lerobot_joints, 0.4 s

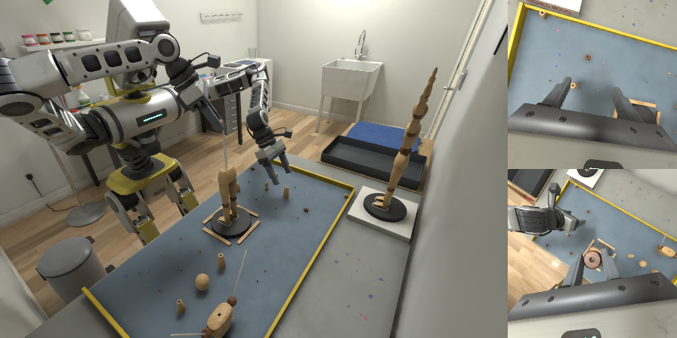R joints 137 28 -102 98 -60 68 26, 431 -10 385, 35 35 -87, 70 -71 0, 32. L joints 112 42 -119 108 -108 60 72, 529 180 143, 50 0 -87, 0 -100 0, 75. Torso joints 394. Base. Camera 867 -454 643, -49 68 -55, 82 58 -2
{"right_j1.pos": 136.8, "right_j2.pos": 27.6, "right_j3.pos": -101.6, "right_j4.pos": 98.3, "right_j5.pos": -60.3, "right_j6.pos": 68.5, "right_j7.pos": 25.6, "right_grip.pos": 29, "left_j1.pos": 112.2, "left_j2.pos": 42.2, "left_j3.pos": -119.1, "left_j4.pos": 107.9, "left_j5.pos": -108.1, "left_j6.pos": 59.5, "left_j7.pos": 72.2, "left_grip.pos": 68, "t1.pos": 394.4, "forward.pos": 0.0, "left.pos": 0.0, "turn_left.pos": 0.0}

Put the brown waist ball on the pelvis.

{"right_j1.pos": 136.0, "right_j2.pos": 26.7, "right_j3.pos": -101.9, "right_j4.pos": 97.6, "right_j5.pos": -60.9, "right_j6.pos": 67.8, "right_j7.pos": 25.6, "right_grip.pos": 0, "left_j1.pos": 112.2, "left_j2.pos": 42.2, "left_j3.pos": -119.1, "left_j4.pos": 107.9, "left_j5.pos": -108.1, "left_j6.pos": 59.5, "left_j7.pos": 72.2, "left_grip.pos": 68, "t1.pos": 394.4, "forward.pos": 0.2, "left.pos": 0.0, "turn_left.pos": 0.0}
